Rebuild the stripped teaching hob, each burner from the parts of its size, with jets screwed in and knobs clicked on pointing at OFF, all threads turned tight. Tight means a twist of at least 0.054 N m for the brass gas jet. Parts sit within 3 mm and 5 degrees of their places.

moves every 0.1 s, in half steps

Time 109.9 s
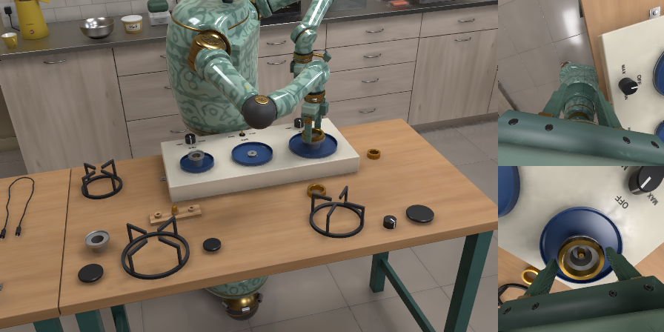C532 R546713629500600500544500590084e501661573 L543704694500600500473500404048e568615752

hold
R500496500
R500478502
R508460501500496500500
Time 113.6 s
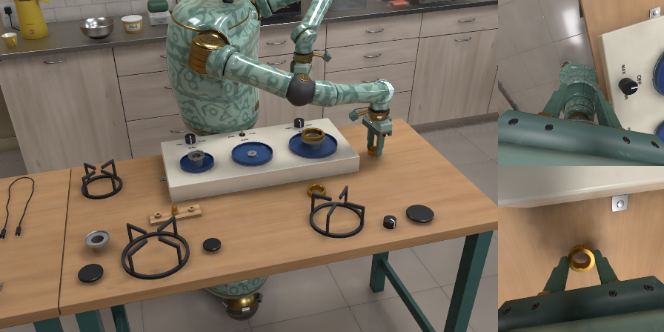C532 R599731634500600501468499595043e532662611 L543704694500600500473500404048e568615752

R498418500
R498406498
R498400498e502452482
R498408500
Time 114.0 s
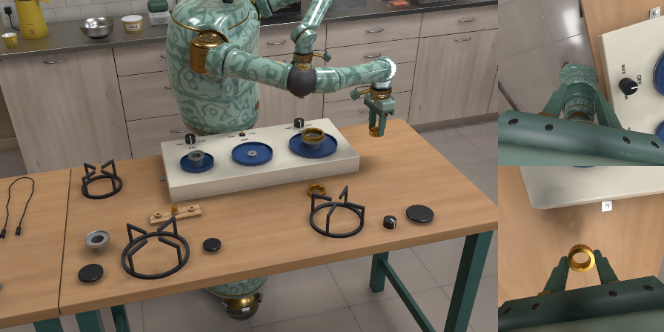C532 R599711634500600501468499595043e532652606 L543704694500600500473500404048e568615752

R498426500
R498450500
R500476500
hold
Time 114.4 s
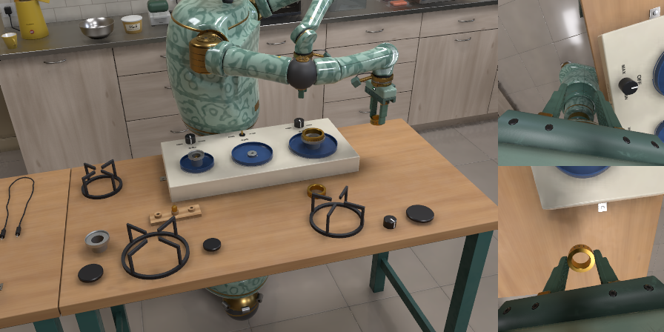C532 R599703634500600501468499595043e533646605 L543704694500600500473500404048e568615752

hold
hold
B500500499
B500501494
B501503488
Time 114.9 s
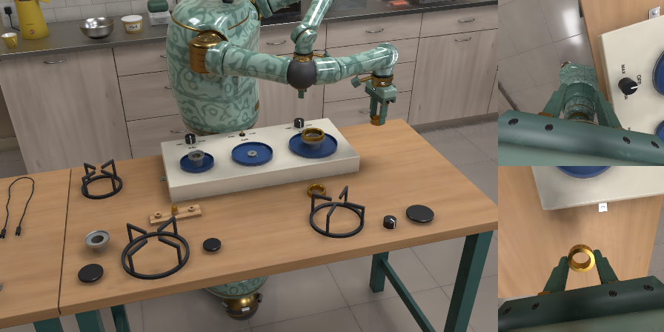C532 R599703633500600501468499595043e532646605 L543704693500600500473500404048e568615752

B501505481
B501507475
B502508469
B502509463
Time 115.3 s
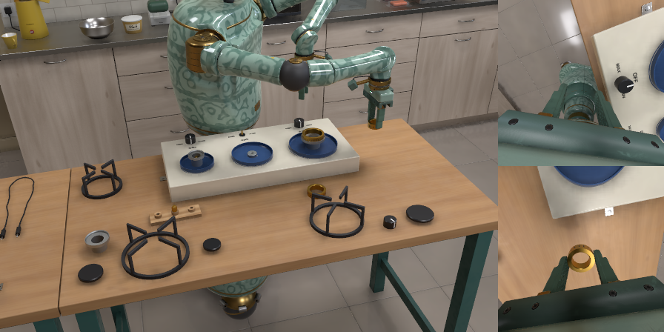C532 R595703626500600501475499597043e527646603 L543704690500600500466500406048e573615747

B503511457
B503513451
B503514446
B503514442
